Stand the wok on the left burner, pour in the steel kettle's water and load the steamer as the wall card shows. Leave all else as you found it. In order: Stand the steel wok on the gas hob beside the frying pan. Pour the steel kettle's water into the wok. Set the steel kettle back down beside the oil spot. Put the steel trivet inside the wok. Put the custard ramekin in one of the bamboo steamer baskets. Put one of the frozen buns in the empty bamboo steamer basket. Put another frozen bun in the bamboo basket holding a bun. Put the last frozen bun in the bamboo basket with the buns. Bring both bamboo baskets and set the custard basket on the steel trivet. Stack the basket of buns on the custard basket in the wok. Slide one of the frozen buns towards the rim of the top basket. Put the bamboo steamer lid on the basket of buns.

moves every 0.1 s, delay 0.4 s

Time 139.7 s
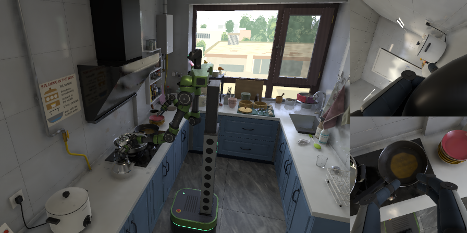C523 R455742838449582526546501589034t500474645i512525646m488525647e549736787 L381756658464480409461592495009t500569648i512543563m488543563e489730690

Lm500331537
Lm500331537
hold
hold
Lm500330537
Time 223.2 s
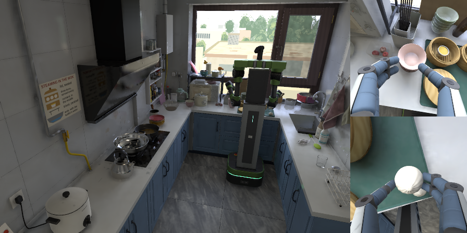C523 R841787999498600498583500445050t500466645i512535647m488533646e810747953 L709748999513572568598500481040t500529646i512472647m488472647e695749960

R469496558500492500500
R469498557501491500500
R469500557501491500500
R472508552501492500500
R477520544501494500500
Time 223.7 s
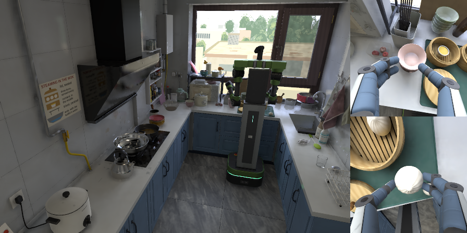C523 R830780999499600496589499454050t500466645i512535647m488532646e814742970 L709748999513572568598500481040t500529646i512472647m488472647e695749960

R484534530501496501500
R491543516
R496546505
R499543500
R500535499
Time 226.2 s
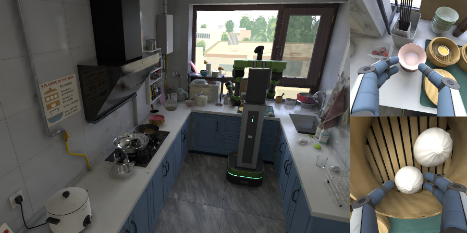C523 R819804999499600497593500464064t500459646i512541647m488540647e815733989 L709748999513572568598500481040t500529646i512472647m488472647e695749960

R500468499
R500457498
R502448492501499499500
R504447482503499499500
R508460464506498498500
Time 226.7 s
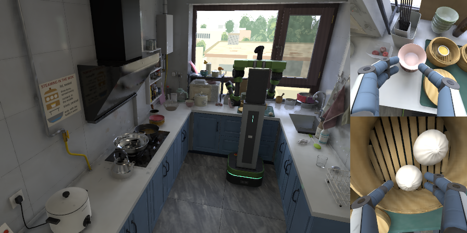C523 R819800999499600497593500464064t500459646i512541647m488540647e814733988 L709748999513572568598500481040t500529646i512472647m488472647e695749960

R512476448509498497500
R515492437511497496500
R516499432513497496500
R516503432513497496500
R516503432513497496500
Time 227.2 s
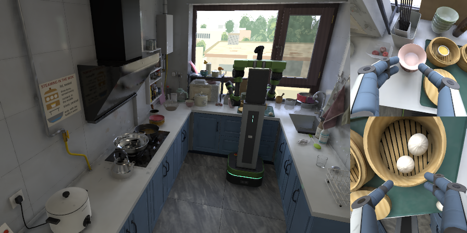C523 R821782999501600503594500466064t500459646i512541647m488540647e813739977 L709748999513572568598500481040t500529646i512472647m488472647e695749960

R516504433512497496500
R516504433512497496500
R516504433512497496500
R516503433512497496500
R515503435512497496500
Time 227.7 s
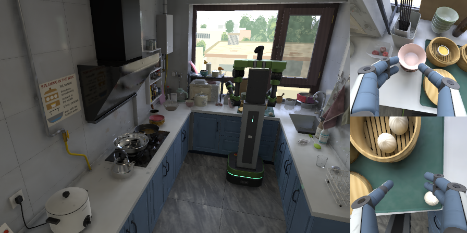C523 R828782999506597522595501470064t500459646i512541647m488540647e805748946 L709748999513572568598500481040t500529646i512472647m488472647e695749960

R514503439511497496500
R511503450509498496500
R508502463507499497500
R505501479
R502501490
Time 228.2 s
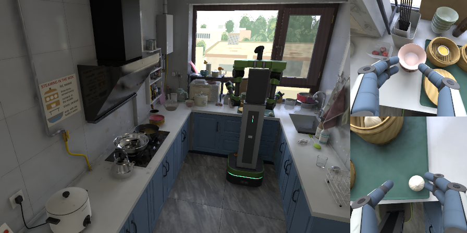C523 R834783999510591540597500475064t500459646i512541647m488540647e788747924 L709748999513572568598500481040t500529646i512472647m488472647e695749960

hold
hold
hold
hold
R500507502500503500500
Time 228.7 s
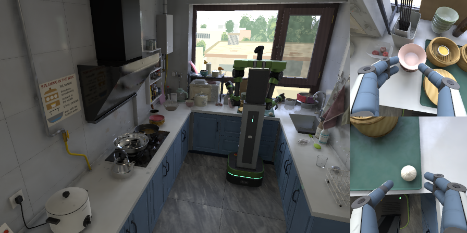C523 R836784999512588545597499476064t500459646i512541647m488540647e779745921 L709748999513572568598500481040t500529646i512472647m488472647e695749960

R500515505499506501500
R500525510498511501500
R500532513498514501500
R501535514498513501500
R501535513499511501500
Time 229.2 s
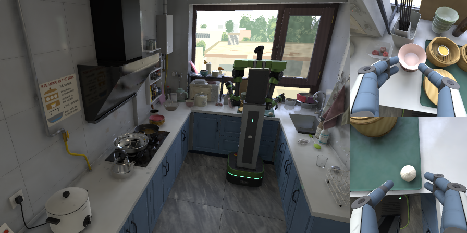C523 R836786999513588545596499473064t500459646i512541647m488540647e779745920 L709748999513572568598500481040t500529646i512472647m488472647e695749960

R502531511
R502527508
R503523506
R503519505
R502513503
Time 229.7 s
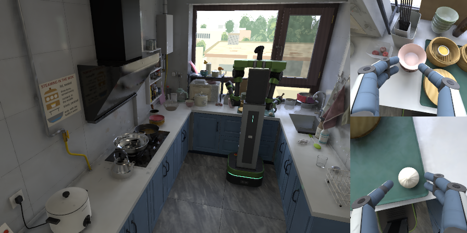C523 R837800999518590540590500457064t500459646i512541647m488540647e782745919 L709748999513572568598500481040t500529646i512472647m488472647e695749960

hold
R500502500
hold
hold
hold
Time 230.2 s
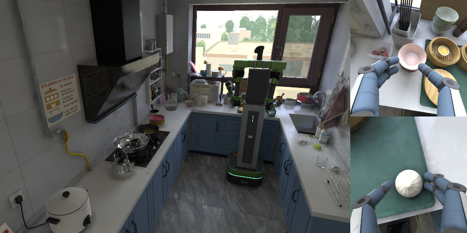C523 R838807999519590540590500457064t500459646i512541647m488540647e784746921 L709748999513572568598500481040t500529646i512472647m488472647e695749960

Rt500508500i500492500m500492500
Rt500512500i500488500m500488500
Rt500512500i500488500m500488500
Rt500501499i500500499m500499499
Rt500504499i500500499m500496499
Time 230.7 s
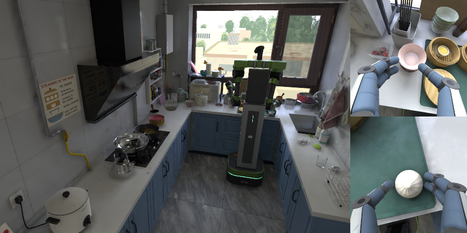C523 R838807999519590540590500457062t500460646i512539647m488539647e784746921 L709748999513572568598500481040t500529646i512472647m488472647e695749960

Rt500508497i500497498m500493498
R500494499t500509498i500495499m500492499
R500485499t500510498i500493499m500490499
R500471499m500489499
R500456499500501500500
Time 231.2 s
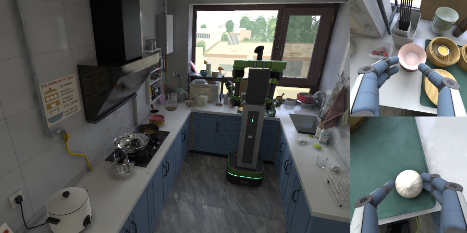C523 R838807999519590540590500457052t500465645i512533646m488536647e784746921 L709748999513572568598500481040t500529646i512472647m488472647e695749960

R499445503500499500500i500494499
R497439511500497500500
R493446525500493500500
R489462542500488500500
R485479556500483500500
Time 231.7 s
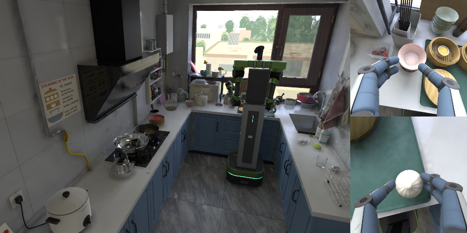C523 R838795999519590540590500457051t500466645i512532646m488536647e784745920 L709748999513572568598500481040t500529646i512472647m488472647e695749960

R484491565500481500500
R483496568500480500500
R482497569500480501500
R482497568501479501500
R482497568501479501500
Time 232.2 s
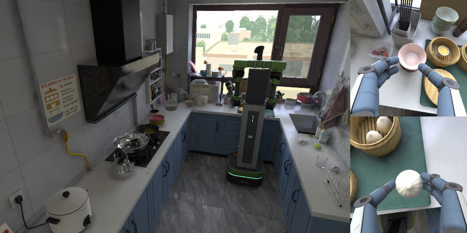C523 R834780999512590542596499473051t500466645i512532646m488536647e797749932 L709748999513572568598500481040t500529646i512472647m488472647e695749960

R482498568501480500500
R482498568500480500500
R482498568500480500500
R482497568501480500500
R483502565501481500500
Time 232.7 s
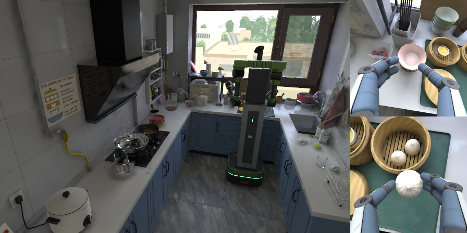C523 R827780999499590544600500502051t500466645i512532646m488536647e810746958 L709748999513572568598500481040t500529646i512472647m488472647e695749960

R485513559501483500500
R488527545500486500500
R492540527
R496547511500496500500
R499547502
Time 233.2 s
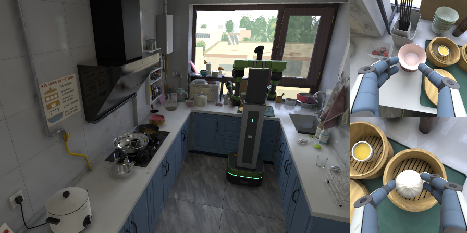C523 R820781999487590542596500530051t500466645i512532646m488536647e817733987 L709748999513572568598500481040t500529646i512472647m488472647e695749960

R500540499
R500530498
R500519498
hold
hold
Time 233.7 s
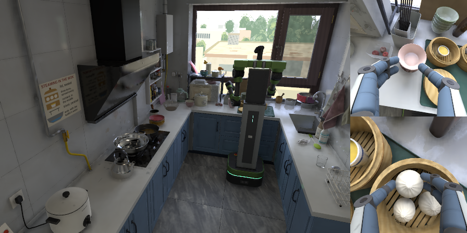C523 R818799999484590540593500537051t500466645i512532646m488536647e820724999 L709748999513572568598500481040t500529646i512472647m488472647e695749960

hold
hold
hold
R500499499
Rt500505500i500497500m500495499
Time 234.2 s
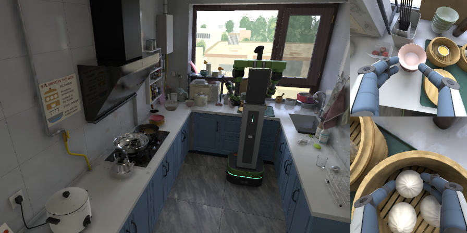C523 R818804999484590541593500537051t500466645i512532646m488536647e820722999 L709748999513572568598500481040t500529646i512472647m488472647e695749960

R500499499t500501500i500499500m500499500
Rt500499500i500502500m500502500
Rt500498500i500503500m500503500
Rt500496500i500504500m500504500
Rt500495500i500506500m500504500
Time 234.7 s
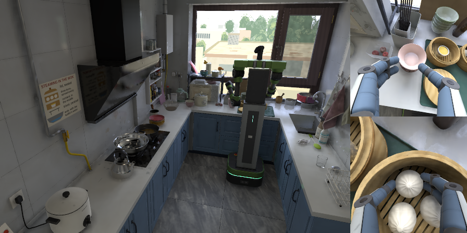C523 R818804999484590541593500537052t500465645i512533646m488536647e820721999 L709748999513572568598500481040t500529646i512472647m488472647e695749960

Rm500502500
hold
Ri500502500
Rt500499500
R500494498 L503501502499501499500
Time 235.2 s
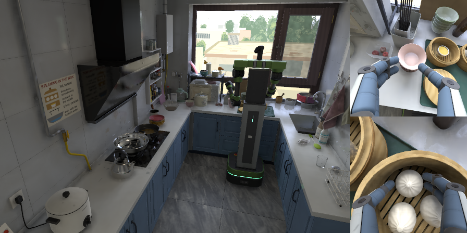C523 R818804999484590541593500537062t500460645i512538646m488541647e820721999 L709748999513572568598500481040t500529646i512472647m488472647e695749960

R500486498 L508503508497502498500
R500474499 L516506517494504497500
R500460499 L524510526492506496500
R501450497501501501500 L529512533490508495500
R503443493501505502500 L532514536489508494500
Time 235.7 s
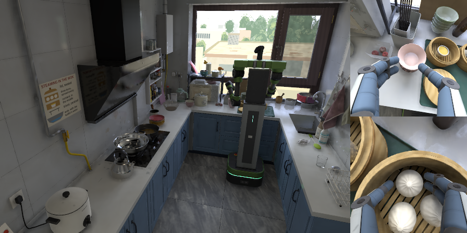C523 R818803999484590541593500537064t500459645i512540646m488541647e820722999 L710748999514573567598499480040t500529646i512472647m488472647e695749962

R508451487502510503500 L533514537488508494500
R513468480502515505500 L534514537488509494500
R517486476503519507500 L534514537488509494500
R518497474503522508500 L534514537488509494500
R518501474503523508500 L534515537488508494500
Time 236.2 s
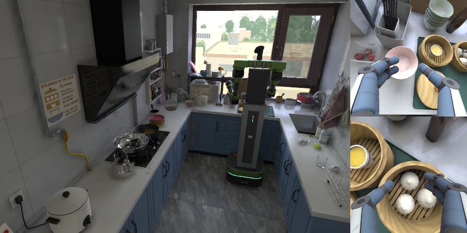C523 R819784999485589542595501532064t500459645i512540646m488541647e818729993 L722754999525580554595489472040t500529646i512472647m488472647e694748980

R518502473503523508500 L533515537488508494500
R518502473504522508500 L531519535489508494500
R518502473504522508500 L527524532490507494500
R518502474504522508500 L522532524492505495500
R518502474504523508500 L515538516495504497500
